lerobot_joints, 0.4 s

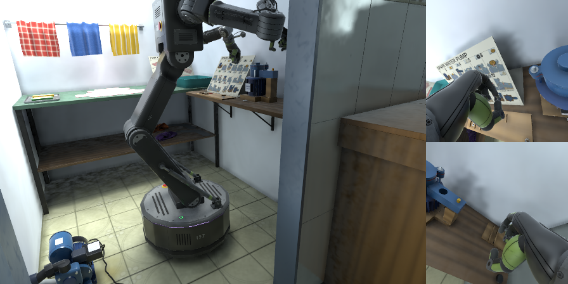R joints 62 50 -53 123 52 -90 51, 473 -183 1036, 0 0 -100, 99 13 0, 23, tips 17 21 106, 17 73 107, 6 44 74, -10 40 66, -21 39 60. L joints 67 50 -73 123 41 -107 100, 452 233 973, -1 0 -100, -79 -61 1, 2, tips 17 -34 106, 18 -58 108, 6 -44 70, -10 -41 62, -22 -39 57. Torso joints 457. Base. Camera -329 -1296 1027, 35 88 -32, 93 -38 -3
{"right_j1.pos": 62.2, "right_j2.pos": 50.0, "right_j3.pos": -52.8, "right_j4.pos": 122.6, "right_j5.pos": 51.8, "right_j6.pos": -89.9, "right_j7.pos": 51.5, "right_grip.pos": 24, "right_thumb_x.pos": 16.8, "right_thumb_y.pos": 20.5, "right_thumb_z.pos": 106.1, "right_index_x.pos": 16.9, "right_index_y.pos": 73.2, "right_index_z.pos": 107.3, "right_middle_x.pos": 6.2, "right_middle_y.pos": 43.9, "right_middle_z.pos": 74.3, "right_ring_x.pos": -9.7, "right_ring_y.pos": 40.0, "right_ring_z.pos": 65.8, "right_little_x.pos": -20.9, "right_little_y.pos": 39.2, "right_little_z.pos": 59.7, "left_j1.pos": 67.1, "left_j2.pos": 49.6, "left_j3.pos": -72.7, "left_j4.pos": 123.4, "left_j5.pos": 41.1, "left_j6.pos": -107.4, "left_j7.pos": 100.0, "left_grip.pos": 2, "left_thumb_x.pos": 17.2, "left_thumb_y.pos": -33.5, "left_thumb_z.pos": 106.1, "left_index_x.pos": 18.3, "left_index_y.pos": -58.2, "left_index_z.pos": 108.1, "left_middle_x.pos": 6.3, "left_middle_y.pos": -43.6, "left_middle_z.pos": 70.3, "left_ring_x.pos": -9.8, "left_ring_y.pos": -40.5, "left_ring_z.pos": 62.5, "left_little_x.pos": -21.5, "left_little_y.pos": -39.3, "left_little_z.pos": 56.7, "t1.pos": 456.9, "forward.pos": 0.0, "left.pos": 0.0, "turn_left.pos": 0.0}

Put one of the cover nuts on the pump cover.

{"right_j1.pos": 62.3, "right_j2.pos": 50.0, "right_j3.pos": -52.7, "right_j4.pos": 122.7, "right_j5.pos": 51.9, "right_j6.pos": -90.0, "right_j7.pos": 51.6, "right_grip.pos": 25, "right_thumb_x.pos": 16.8, "right_thumb_y.pos": 20.5, "right_thumb_z.pos": 106.2, "right_index_x.pos": 16.6, "right_index_y.pos": 74.0, "right_index_z.pos": 107.6, "right_middle_x.pos": 6.2, "right_middle_y.pos": 43.9, "right_middle_z.pos": 74.4, "right_ring_x.pos": -9.7, "right_ring_y.pos": 39.9, "right_ring_z.pos": 65.6, "right_little_x.pos": -20.6, "right_little_y.pos": 39.2, "right_little_z.pos": 59.9, "left_j1.pos": 83.3, "left_j2.pos": 35.6, "left_j3.pos": -83.2, "left_j4.pos": 107.6, "left_j5.pos": 51.0, "left_j6.pos": -110.6, "left_j7.pos": 110.6, "left_grip.pos": 0, "left_thumb_x.pos": 17.5, "left_thumb_y.pos": -34.2, "left_thumb_z.pos": 105.5, "left_index_x.pos": 18.5, "left_index_y.pos": -56.6, "left_index_z.pos": 107.4, "left_middle_x.pos": 6.2, "left_middle_y.pos": -43.6, "left_middle_z.pos": 70.3, "left_ring_x.pos": -9.9, "left_ring_y.pos": -40.6, "left_ring_z.pos": 62.2, "left_little_x.pos": -21.3, "left_little_y.pos": -39.3, "left_little_z.pos": 57.1, "t1.pos": 456.0, "forward.pos": 0.0, "left.pos": 0.1, "turn_left.pos": 0.0}
